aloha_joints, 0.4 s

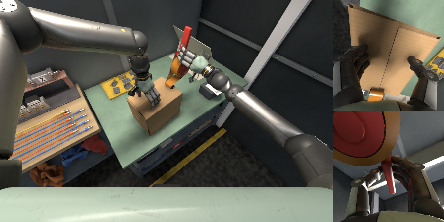R joints 38 39 -48 94 2 4 -16, 735 -85 384, 75 64 15, -65 67 36, 16, tips 0 -18 144, 23 13 147, 0 15 147, -23 17 146. L joints 108 15 -125 86 -60 20 33, 579 103 211, -2 -1 -100, 60 80 -2, 93, tips 0 56 145, 23 -54 147, 0 -55 147, -23 -55 146. Torso joints 834. Base. Head 0 55. Camera 125 -1 750, 57 0 -82, 0 -100 0
[1.881, 0.270, -2.183, 1.495, -1.056, 0.353, 0.580, 0.74, 0.000, 0.056, 0.145, 0.023, -0.054, 0.147, 0.000, -0.055, 0.147, -0.023, -0.055, 0.146, 0.660, 0.685, -0.839, 1.643, 0.031, 0.072, -0.281, 0.12, 0.000, -0.018, 0.144, 0.023, 0.013, 0.147, 0.000, 0.015, 0.147, -0.023, 0.017, 0.146, 0.834, 0.000, 0.000, 0.000, 0.000, 0.961]

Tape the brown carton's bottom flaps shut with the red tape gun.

[1.864, 0.269, -2.190, 1.477, -1.047, 0.367, 0.563, 0.62, 0.000, 0.050, 0.146, 0.023, -0.054, 0.147, 0.000, -0.054, 0.147, -0.023, -0.050, 0.147, 0.702, 0.714, -0.881, 1.665, 0.018, 0.032, -0.420, 0.01, 0.000, 0.015, 0.126, 0.023, 0.000, 0.142, 0.000, -0.002, 0.140, -0.023, -0.007, 0.135, 0.833, 0.000, 0.000, 0.000, 0.001, 0.961]
